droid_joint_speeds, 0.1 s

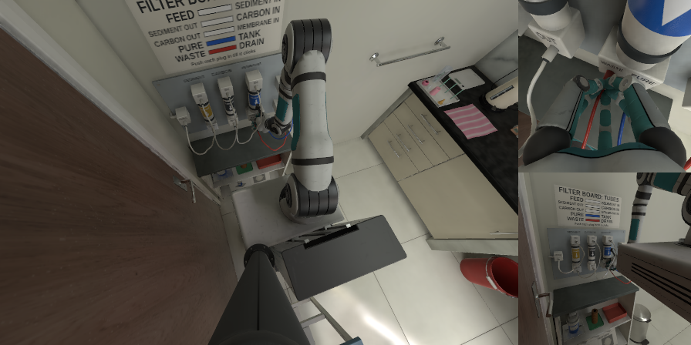R joints 13 53 122 -38 -46 145, 612 -12 181, 71 29 -64, -22 -77 -60, 6, tips 0 -10 145, 10 -3 146, 5 8 145, -7 12 147, -12 -6 146. Torso joints 893. Base. Camera -3 169 1013, 34 -11 -93, -31 -95 0

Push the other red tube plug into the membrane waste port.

[0.00, 0.01, -0.06, -0.03, 0.04, 0.04, 0.96, 0.000, -0.070, 0.020, 0.070, -0.020, 0.020, 0.040, 0.060, 0.020, -0.040, 0.062, 0.020, -0.070, -0.020, 0.020, 0.000, 0.000, 0.000, 0.00]
